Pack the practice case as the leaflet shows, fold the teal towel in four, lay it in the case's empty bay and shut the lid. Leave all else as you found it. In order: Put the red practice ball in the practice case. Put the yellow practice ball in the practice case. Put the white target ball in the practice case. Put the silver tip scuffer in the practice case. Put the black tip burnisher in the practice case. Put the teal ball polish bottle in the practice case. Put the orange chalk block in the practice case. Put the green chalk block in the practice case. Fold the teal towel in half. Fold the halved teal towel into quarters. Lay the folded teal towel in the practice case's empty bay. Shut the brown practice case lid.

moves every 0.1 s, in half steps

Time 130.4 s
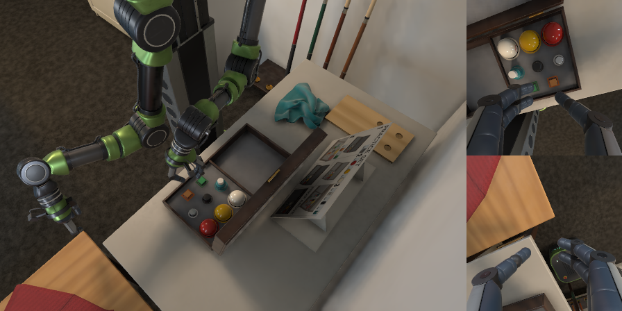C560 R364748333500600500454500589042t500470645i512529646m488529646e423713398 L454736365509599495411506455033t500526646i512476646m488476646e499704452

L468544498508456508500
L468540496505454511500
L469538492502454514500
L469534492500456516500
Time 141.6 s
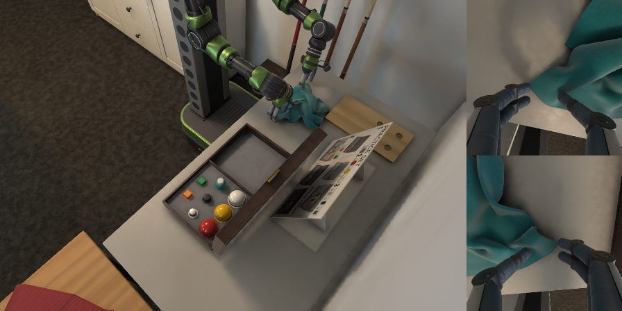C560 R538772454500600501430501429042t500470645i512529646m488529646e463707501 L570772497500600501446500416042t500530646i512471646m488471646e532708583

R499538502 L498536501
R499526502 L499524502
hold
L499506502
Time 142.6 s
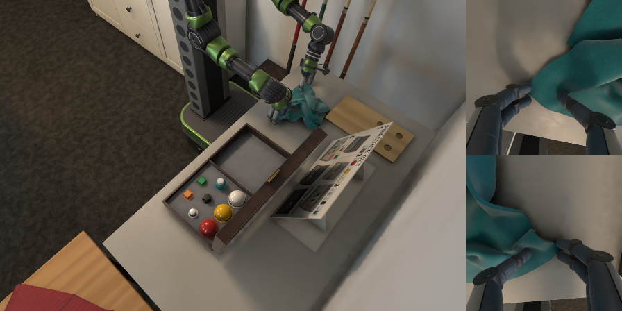C560 R538776454501600501430501429036t500473645i512526646m488526646e464707500 L570776496500600500446500416036t500527645i512474646m488474646e532708583

Rt500505500i500495500m500495500 Lt500495500i500504500m500505500
Ri500495500m500495500 Lt500495500i500504500m500505500
Rt500505500i500495500m500495500 Lt500495500i500504500m500505500
Rt500505500i500495500m500495500 Lt500495500i500504500m500505500
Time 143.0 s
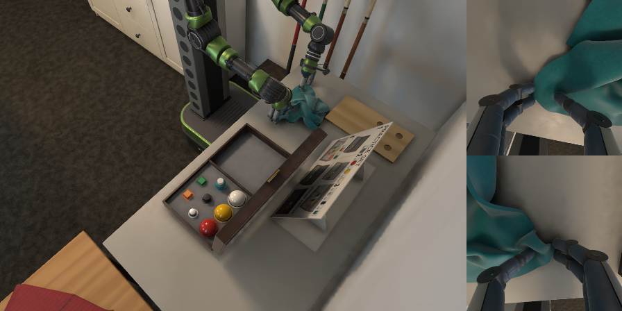C560 R538776454501600501430501429027t500477645i512521646m488521646e464707500 L570776496500600500446500416028t500523645i512478646m488479646e532708583

Ri500495500m500495500 Lt500495500i500504500m500505500
Rt500504500i500495500m500495500 Lt500495500i500504500m500505500
Rt500504500i500495500m500495500 Lt500495500i500504500m500505500
Rt500504500i500495500m500495500 Lt500495500i500504500m500505500
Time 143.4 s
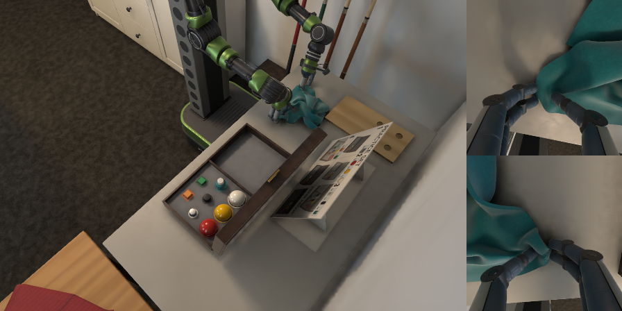C560 R538776454501600501430501429017t500481645i512515647m488515647e464707500 L570776496500600500446500416018t500519645i512482646m488485647e532708583

Rt500504500i500495500m500495500 Li500504500m500505500
Rt500504500i500495500m500495500 Lt500496500i500504500m500505500
Rt500505500i500495500m500495500 Lt500501500i500505500m500505500
Rt500505500i500495500m500495500 Lt500501500i500505500m500505500
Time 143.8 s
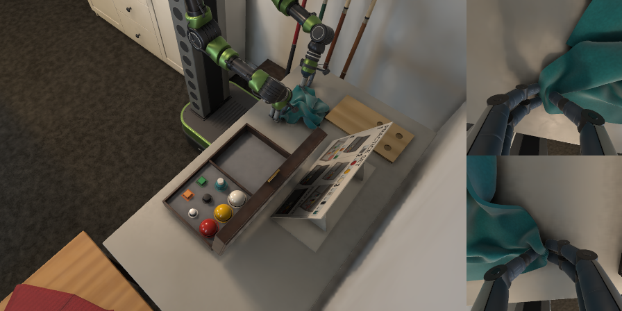C560 R538776454501600501430501429009t500485646i512510647m488510647e464707500 L570776496500600500446500416011t500516645i512486646m488490647e532708583

Rt500501500i500495500m500495500 Li500505500m500505500
Rt500499500i500494500m500494500 Li500505500m500505500
Ri500493499m500494499 Li500505500m500506500
Ri500493499m500493499 Li500505500m500506500
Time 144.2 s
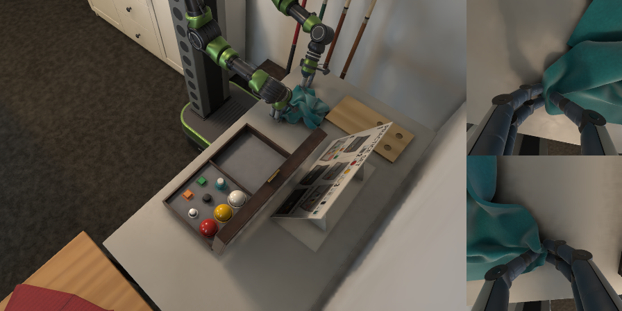C560 R538776454501600501430501429005t500484646i512506648m488505647e464707500 L570776496500600500446500416007t500517645i512491647m488495647e532708583

Rt500505499i500496498m500496498 Li500506499
Rt500510497i500493497m500494497 Li500506499
Rt500514495i500491495m500491495 Li500506500
Li500505500m500502499
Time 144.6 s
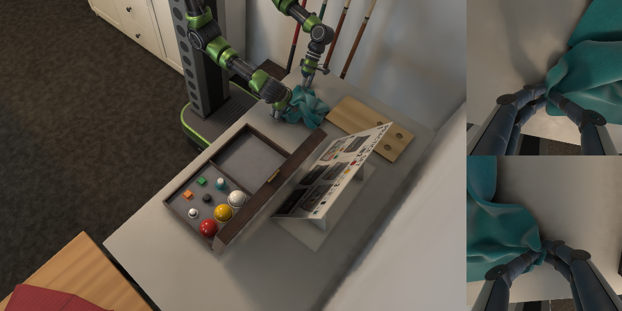C560 R538776454501600501430501429002t500485645i512505647m488504647e464707500 L570776497500600500446500416003t500517645i512496647m488498648e532708583

Lt500497499i500502498m500505497
Rm500492496 Lt500492497i500505496m500508496
Lt500488496i500507496m500510495
L497502503m500509496
Lt500490497
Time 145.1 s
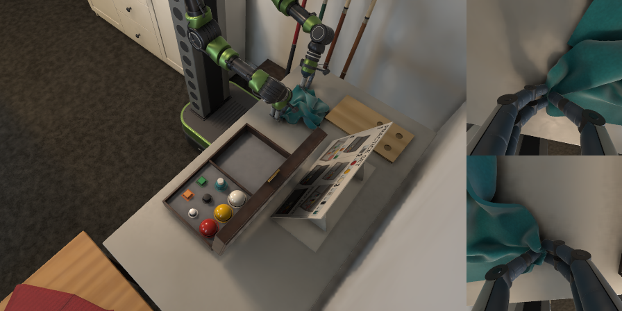C560 R538776454501600501430501429001t500486645i512504647m488504647e464707500 L570776497500600500446500416000t500515645i512497646m488500647e532708583

hold
hold
R498478501500508500500t500517492i500487493m500488493 L499478502500492500500t500486494i500511494m500513493
R498454501500514500500t500521490i500483491m500484492 L501454502500484500500t500482491i500515492m500516491
R502432499500522500500m500484492 L504430501500476500500t500482491
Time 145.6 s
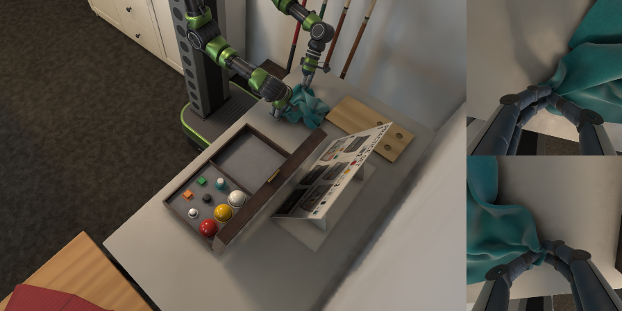C560 R538772454501600501427501432000t500487645i512504647m488503646e463707501 L570772497500600500450500413000t500510643i512504643m488501646e532708584

R506422500500524500500t500521490 L510420499500472500500
R514414498500530500500 L520410497500470500500t500487494i500508496
R524406497500532500500 L530404496500466500500
R534400495500536500500 L542400494500464500500i500508496
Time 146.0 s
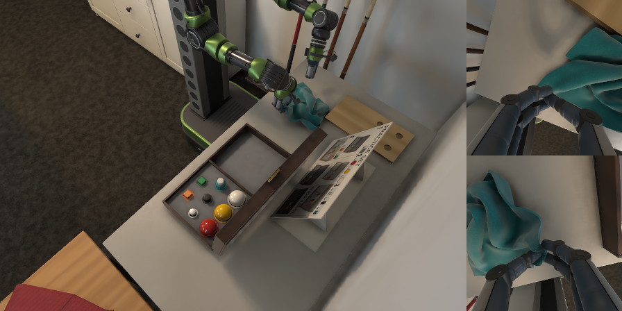C560 R540759453501600500417501445000t500487645i512504647m488503646e462708502 L573758496500600500466500406000t500508641i512503643m488504645e531708584

R540398493500536500500 L550398492500462500500
R542398492501536502500 L554398493500462500500m500508494
R543396492500536500500 L556398493499462498500
R543396492500536500500 L554398493501462498500
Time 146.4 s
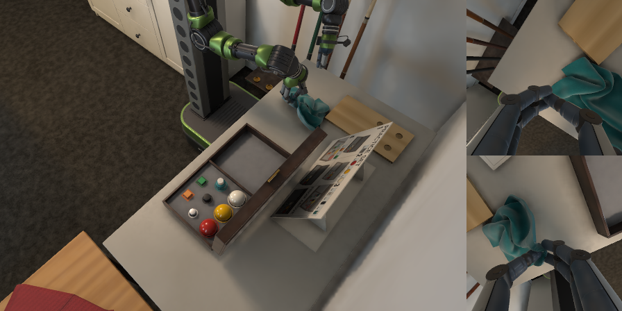C560 R547742452500600500407500463000t500488645i512504647m488504646e466707500 L582742495500600500487500401000t500508641i512503643m488503644e535708581

R546396493500536500500 L556398491502462499500t500491496i500507496m500506495
R543396492500538500500 L556398491500462500500t500497499i500501499m500502498
R545396491500538500500 L556398491500462500500t500504502i500497502m500497501
R543398492500538500500 L554398493500462500500t500507503i500495503m500495502
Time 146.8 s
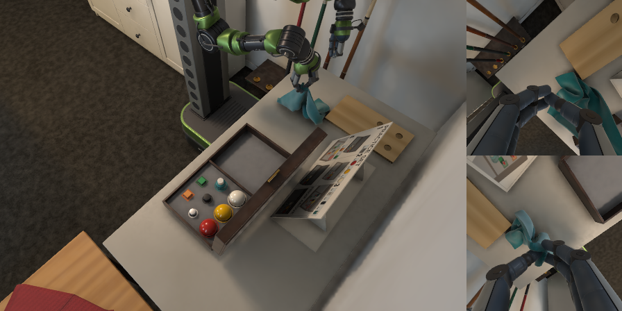C560 R555726450500600500402500483000t500488645i512504647m488504646e473704496 L591726493500600500508500400000t500510643i512501644m488501645e541705574

R544396494500536500500 L554398493500462500500t500506502i500496502
R544396494500536500500 L554398493500462500500t500501502i500495502m500495502
R543398492500536500500 L554400493501464498500t500499501
R540408493500532500500 L548408493501466498500
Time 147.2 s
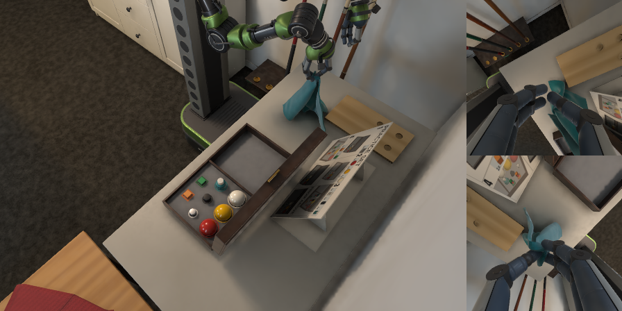C560 R562710449500600500400500503000t500488644i512504647m488504647e482700491 L600710492500600500528500404000t500513645i512496646m488496647e548701566

R532422495500528500500 L540422495499472498500t500497501m500499500
R520448498 L526448497500480500500t500496501
R508472500499510498500 Lt500496500
Lt500495500
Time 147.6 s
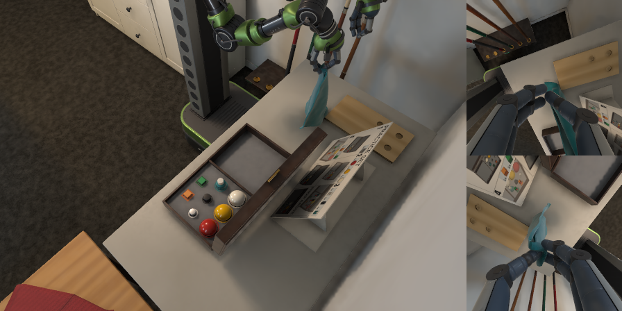C560 R566702448500600501401500512000t500488644i512504647m488504647e489696489 L605701491500600500539500408000t500509646i512496647m488496647e553697560

R498496501 Lt500496498i500504499m500504499
Lt500489494i500509495m500510495
Lt500482489i500515492m500515492
Lt500484491i500513493m500513493
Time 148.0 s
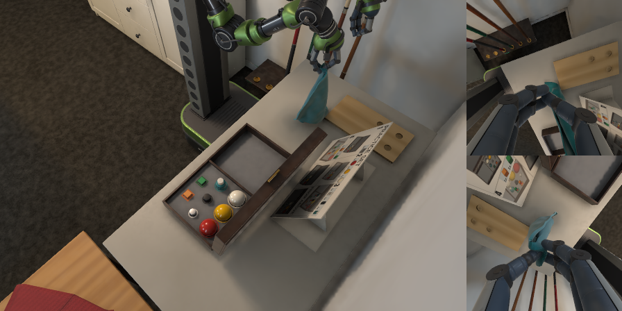C560 R566701448501600500401501513000t500488644i512504647m488504647e489696489 L605701491500600500539500408000t500504643i512499645m488499645e554697560

Lt500492496i500507497m500507497
Lt500499500i500501500m500501500
Lt500502502i500499501m500499501
Lt500502500
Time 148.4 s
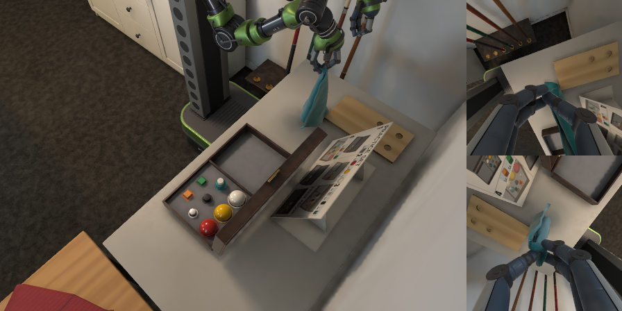C560 R566701448501600500401501513000t500488644i512504647m488504647e489696489 L605701491500600500539500408000t500506644i512498646m488498646e554697560

Lt500501500
hold
hold
Lt500499500
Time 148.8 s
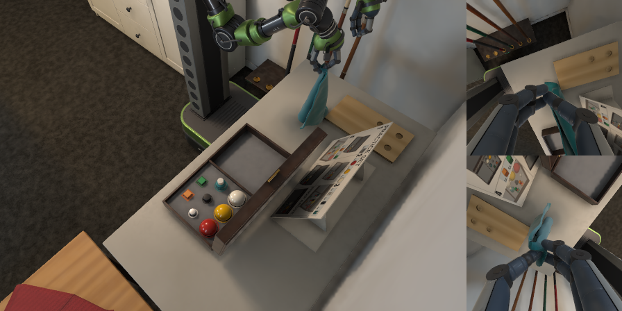C560 R566701448501600500401501513000t500488644i512504647m488504647e489696489 L605701491500600500539500408000t500507644i512498646m488498646e554697560

hold
Lm500501499
Lt500499500
hold
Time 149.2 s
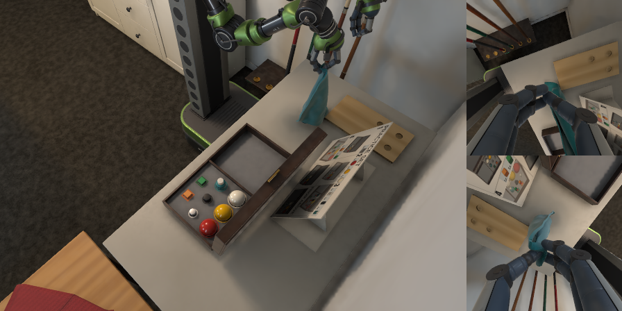C560 R566701448501600500401501513000t500488644i512504647m488504647e489696489 L605701491500600500539500408000t500506644i512498646m488498646e554697560

Lm500501500
hold
hold
hold
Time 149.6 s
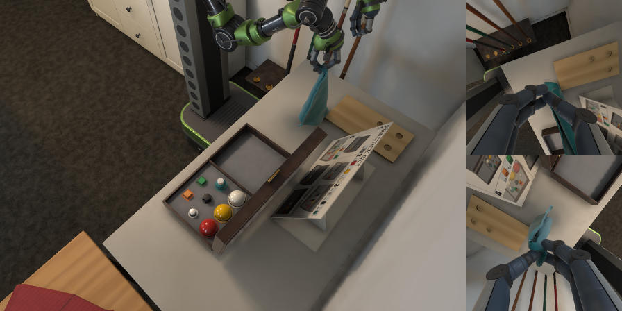C560 R566701448501600500401501513000t500488644i512504647m488504647e489696489 L605701491500600500539500408000t500506644i512498646m488498646e554697560

Li500501499
hold
hold
hold
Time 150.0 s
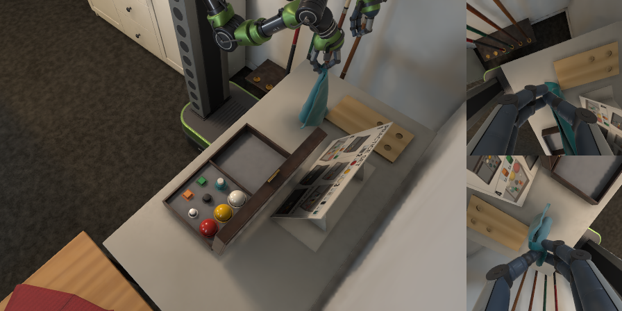C560 R566701448501600500401501513000t500488644i512504647m488504647e489696489 L605701491500600500539500408000t500506644i512498646m488498646e554697560

hold
Li500501500
hold
hold
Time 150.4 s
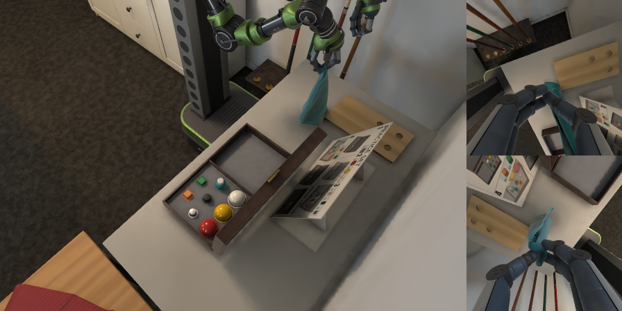C560 R566701448501600500401501513000t500488644i512504647m488504647e489696489 L605701491500600500539500408000t500506644i512497646m488498646e554697560

hold
hold
hold
hold
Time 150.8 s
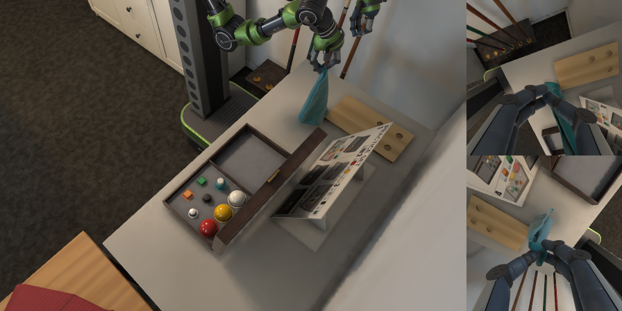C560 R566701448501600500401501513000t500488644i512504647m488504647e489696489 L605701491500600500539500408000t500506644i512498646m488498646e554697560

hold
hold
hold
hold
hold
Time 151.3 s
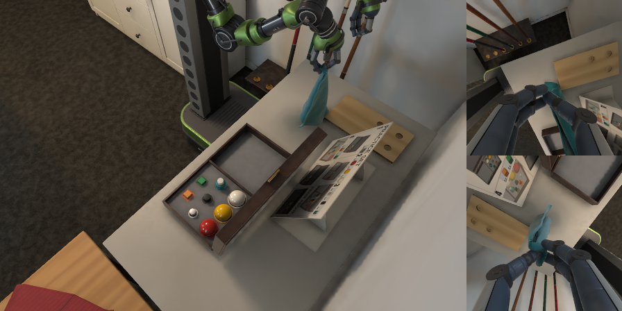C560 R566701448501600500401501513000t500488644i512504647m488504647e489696489 L605701491500600500539500408000t500506644i512498646m488498646e554697560

hold
hold
hold
hold
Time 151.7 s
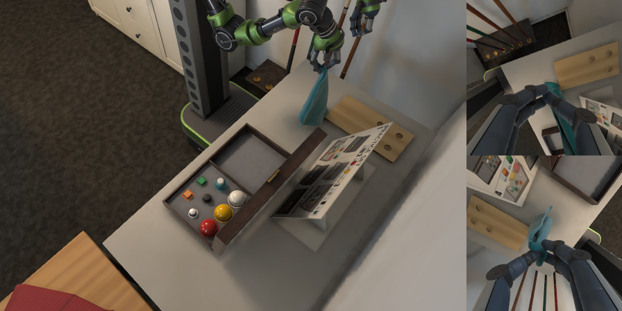C560 R566701448501600500401501513000t500488644i512504647m488504647e489696489 L605701491500600500539500408000t500506644i512498646m488498646e554697560

hold
hold
hold
hold
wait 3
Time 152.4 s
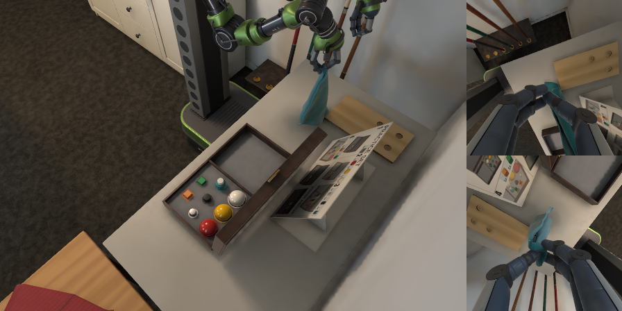C560 R566701448501600500401501513000t500488644i512504647m488504647e489696489 L605701491500600500539500408000t500506644i512498646m488498646e554697560

hold
hold
hold
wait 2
R492502529498500492500 Lt500501500i500499500m500498500
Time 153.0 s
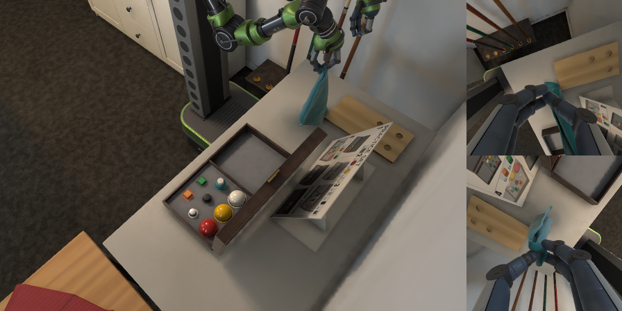C560 R566701448501600500401501513000t500488644i512504647m488504647e489696489 L605701491500600500539500408000t500506644i512498646m488498646e554697560

R485508556495500483500 Lt500510501i500488501m500488501
R480512583492500477500 Lt500520502i500479501m500480501
R478514593490500474500 Lt500522501i500477500m500477500
R477514596490500472500 Li500483500m500483500
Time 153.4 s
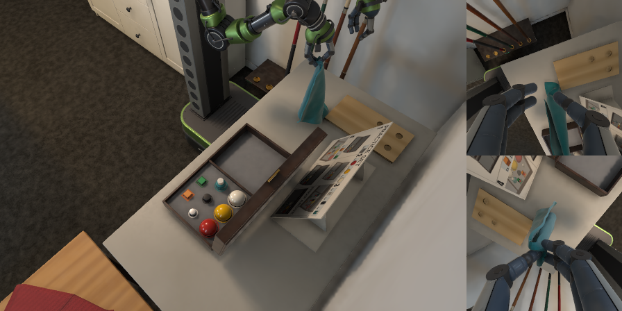C560 R563703460513599496402513512000t500488644i512504647m488504647e480702497 L605701491500600500539500408031t500526646i512478647m488478647e554697560

R477518596492500471500
R478522593492500471500
R478528585492500473500 Li500498500m500498500
R484534563497500490500
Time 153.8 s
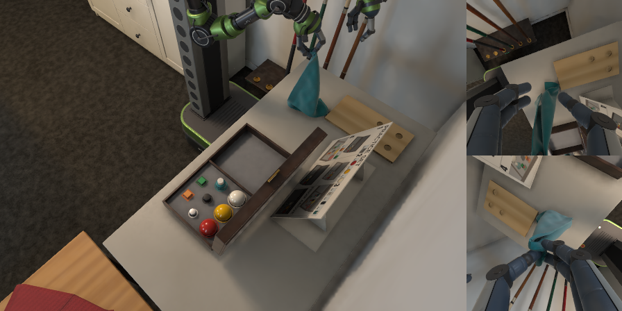C560 R560707474528596491405529512000t500488644i512504647m488503646e465708508 L605701491500600500539500408042t500530646i512472647m488472647e554697560

R489540536503500512500
R496544509509500531500
R500550492513500540500
R503552481513500540500
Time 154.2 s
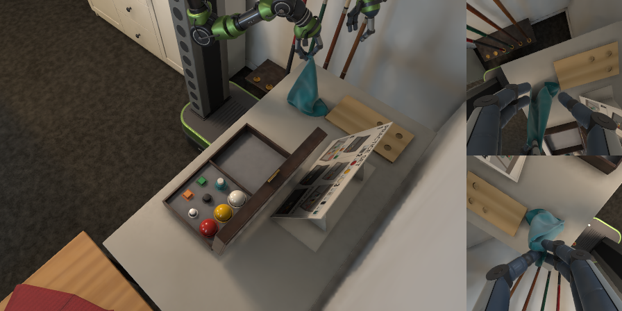C560 R560715476513599496402514512000t500488644i512504647m488503646e465708508 L605701491500600500539500408042t500530646i512471647m488471647e554697560

R501550475512500534500
R498548469506500523500
R494544464
R494544462
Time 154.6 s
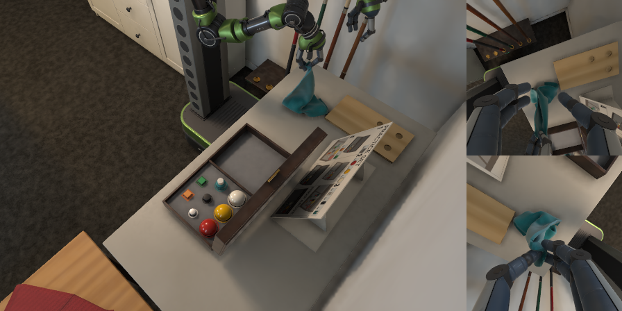C560 R559723471500600500401500513000t500488644i512504647m488503647e471706505 L605701491500600500539500408042t500530646i512471647m488471647e554697560

R495544462
R497544459
R497544459
R497542459500500500500
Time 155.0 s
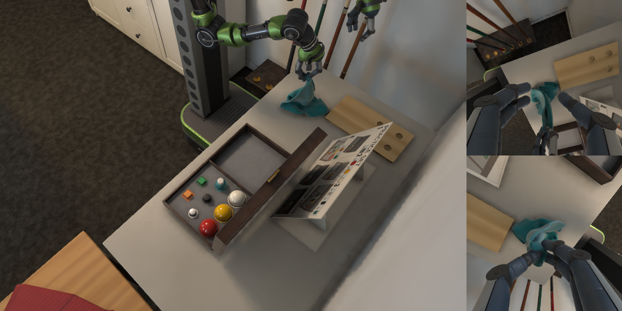C560 R559730464500600500401500513000t500488644i512504647m488503647e470706504 L605701491500600500539500408042t500530646i512471647m488471647e554697560

R495542462
R495542460
R496540464
R497528474
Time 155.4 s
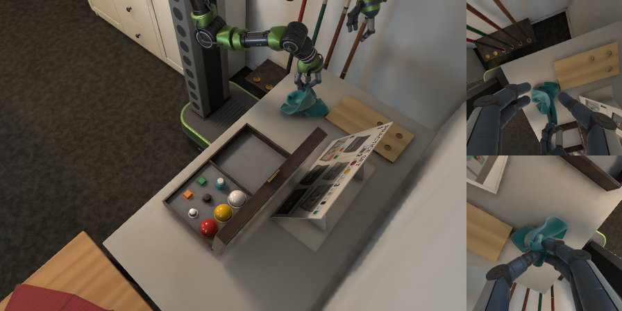C560 R559737458500600500401500513000t500488644i512504647m488503647e470706503 L605701491500600500539500408042t500530646i512471647m488471647e554697560

hold
hold
hold
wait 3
R500496500 L496502501499500502500t500499500i500501500m500501500
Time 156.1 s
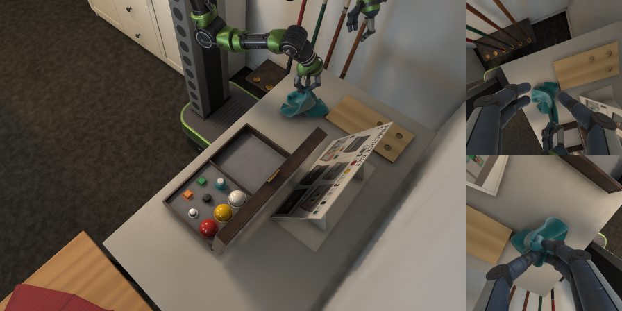C560 R559738457500600500401500513000t500488644i512504647m488503647e470706502 L605701491500600500539500408042t500530646i512471647m488471647e554697560

R501476498 L490518493493506510500t500495500i500505500m500505500
R503454495 L481536483487514520500
R504434493 L475552476481518530500t500495500i500505500m500506500
R506424490 L471558471481518536500t500499500i500501500m500501500
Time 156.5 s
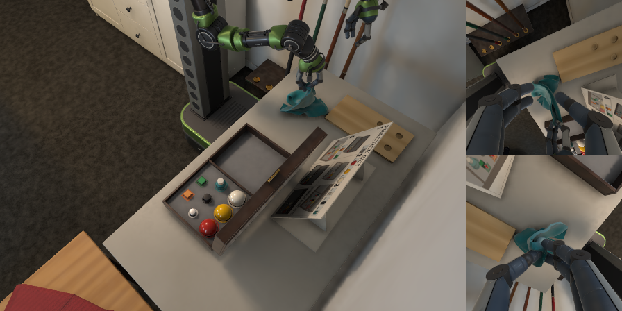C560 R559731456500600500401500513000t500488644i512504647m488503647e472706501 L602707488489599494532498405032t500525646i512476647m488477647e554698562

R507422490 L471558471480514539500t500493498i500505499m500505499
R507422490 L472556473480512541500t500497500i500503500m500502500
R506422490 L472554475481508543500t500493498i500505498m500506498
R506420490 L472554475481506545500t500501501i500500501m500500501
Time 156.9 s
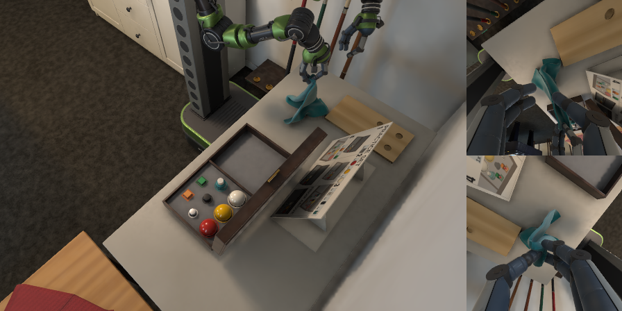C560 R561719454500600500401500513000t500488644i512504647m488503647e477704497 L597717483466593486527495404022t500520644i512480646m488480646e555698564

R504420493 L473552477483504544500m500499500
R506420492 L475552476484502546500i500499501m500498501
R506422492 L477550477486500546500
R506422490 L477548477488498545500
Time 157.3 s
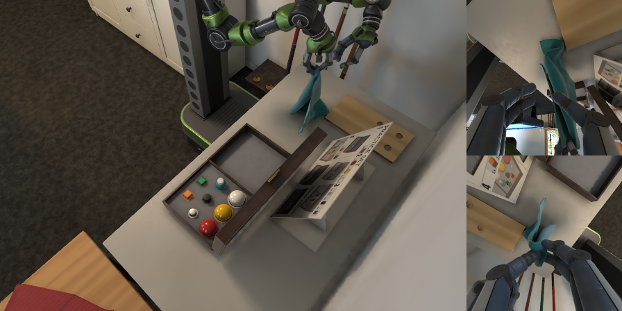C560 R562707453500600500401500513000t500488644i512504647m488503647e483700493 L592725478443580479527494404026t500522646i512479647m488479647e557698565

R506422490 L479546479490494546500
R506422490 L478544479492492546500
R506426492 L478544481494492545500
R504432493 L480540481495492543500
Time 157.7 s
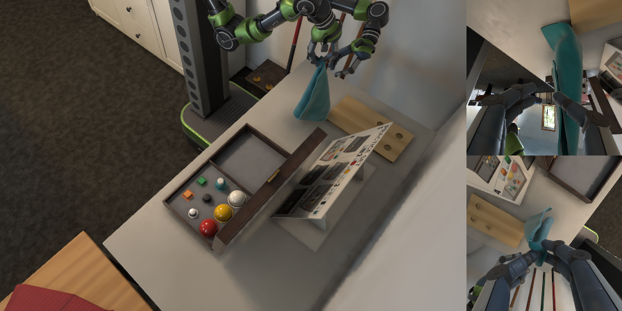C560 R563695451500600500401500513000t500488644i512504647m488503647e490696489 L589732475426562474531498405026t500522646i512479647m488479647e560696564

R503452495 L486528487497494532500
R499472498
hold
L496498501500498500500
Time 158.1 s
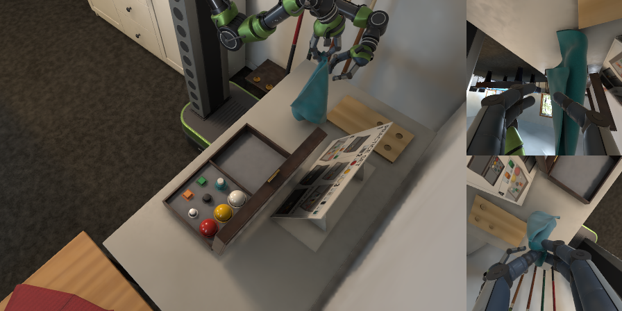C560 R563690450500600500401500513000t500488644i512504647m488503647e493694487 L588735473420553472533500406026t500522646i512479647m488479647e562695563

hold
hold
hold
hold
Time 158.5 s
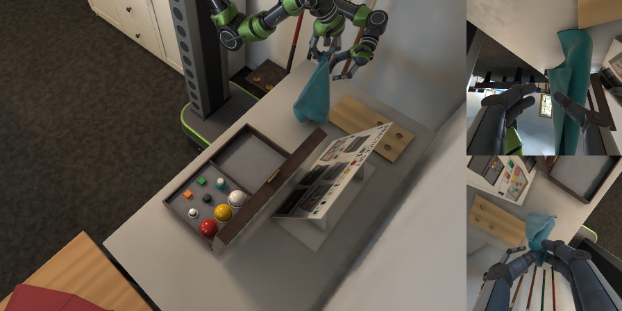C560 R563690450500600500401500513000t500488644i512504647m488503647e493694487 L587734473420553472534500406026t500522646i512479647m488479647e561695563

hold
hold
hold
hold
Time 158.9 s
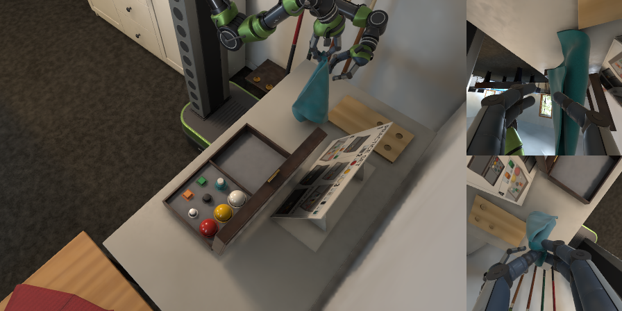C560 R563690450500600500401500513000t500488644i512504647m488503647e493694487 L587734473420553472534500406026t500522646i512479647m488479647e561695563

hold
hold
hold
hold
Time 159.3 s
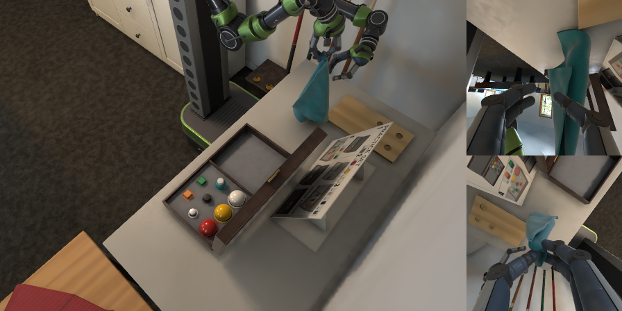C560 R563690450500600500401500513000t500488644i512504647m488503647e493694487 L587734473420553472534500406026t500522646i512479647m488479647e561695563

hold
hold
hold
hold
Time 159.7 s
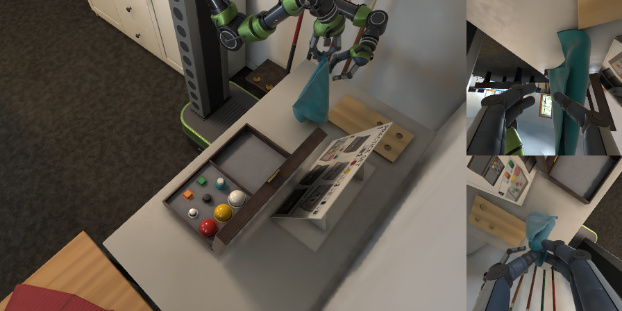C560 R563690450500600500401500513000t500488644i512504647m488503647e493694487 L587734473420553472534500406026t500522646i512479647m488479647e561695563

hold
hold
hold
hold
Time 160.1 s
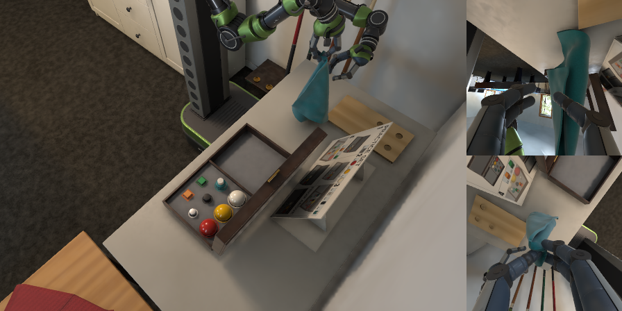C560 R563690450500600500401500513000t500488644i512504647m488503647e493694487 L587734473420553472534500406026t500522646i512479647m488479647e561695563

hold
hold
hold
hold
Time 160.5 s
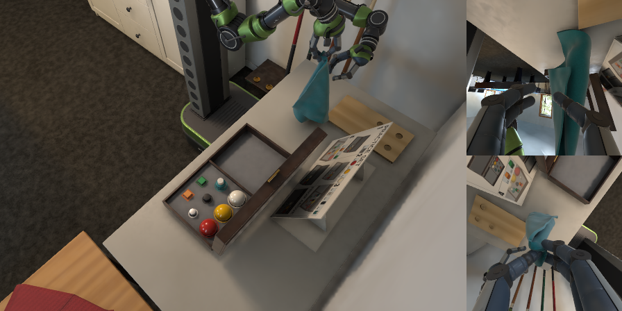C560 R563690450500600500401500513000t500488644i512504647m488503647e493694487 L587734473420553472534500406026t500522646i512479647m488479647e561695563

hold
hold
hold
hold
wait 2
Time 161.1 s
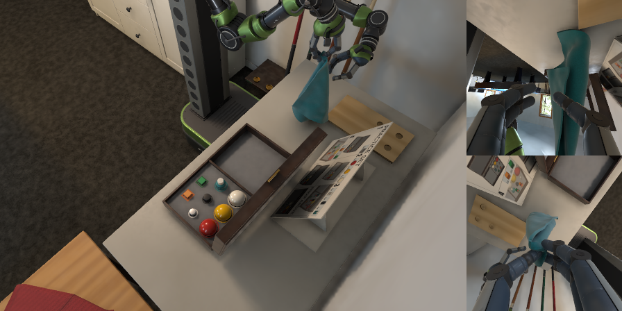C560 R563690450500600500401500513000t500488644i512504647m488503647e493694487 L587734473420553472534500406026t500522646i512479647m488479647e561695563

hold
hold
hold
hold
hold
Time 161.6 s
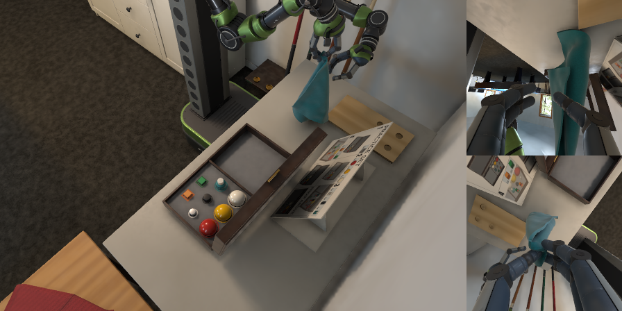C560 R563690450500600500401500513000t500488644i512504647m488503647e493694487 L587734473420553472534500406026t500522646i512479647m488479647e561695563

hold
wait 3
L498504480500510494500t500503500i500497500m500497500
L498506457503518487500
L499508436503526482500
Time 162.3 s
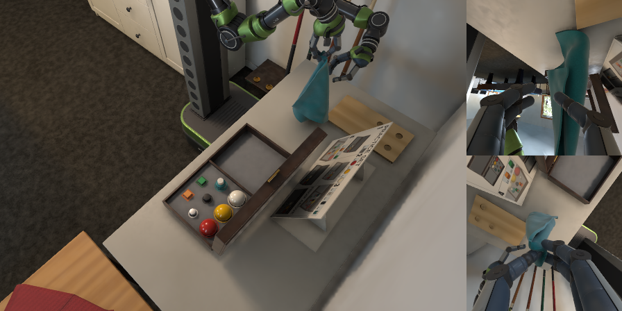C560 R563690451500600500401500513000t500488644i512504647m488503647e493694487 L588735471420555475530500405030t500524646i512477647m488477647e563693560

L497510430505528480500
L492514434504530478500
L485516440505528480500
L477520456502520485500
